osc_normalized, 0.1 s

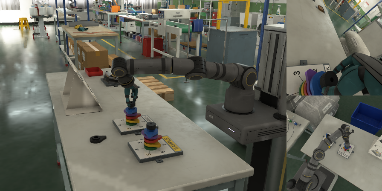R 543 -140 117, 1 1 -100, -79 -61 -1, 17, tips 12 18 105, 13 58 105, 5 38 53. Base. Camera 942 1053 585, -34 -88 -32, -93 36 0

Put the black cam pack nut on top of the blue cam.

[0.004, 0.001, -0.003, -0.006, -0.002, 0.079, 0.60, -0.006, -0.035, 0.006, -0.003, 0.035, 0.009, 0.000, 0.000, 0.000, 0.000, 0.000, 0.000]
